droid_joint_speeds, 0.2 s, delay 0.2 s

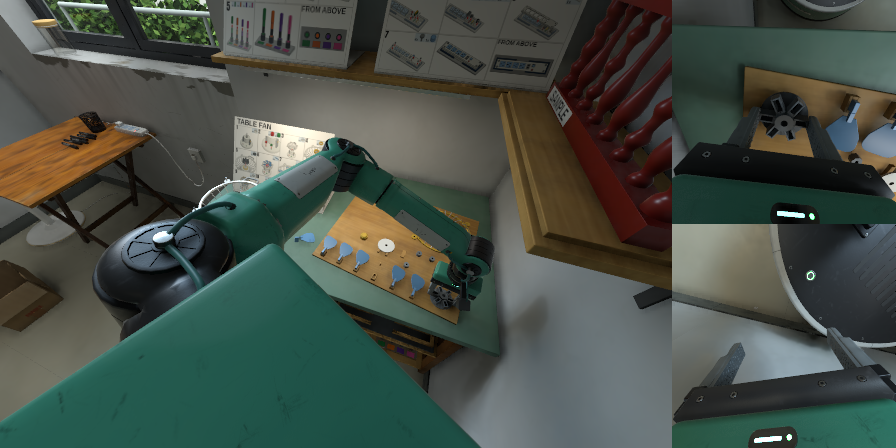R joints -52 10 -5 79 8 -26 44, -81 -305 435, 0 1 -100, 64 77 1, 110. L joints 76 22 -106 93 -105 70 -88, 543 56 808, 0 0 -100, -29 96 0, 62. Torso joints 683. Base. Head 46 49. Camera 107 56 1472, 46 47 -75, 72 -70 0

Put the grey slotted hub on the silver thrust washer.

[0.00, 0.00, 0.00, 0.00, 0.00, 0.00, 0.00, 0.00, 0.15, 0.14, 0.07, 0.23, 0.10, 0.13, 0.08, 0.52, 0.000, 0.000, 0.000, 0.00, 0.00, 0.00]
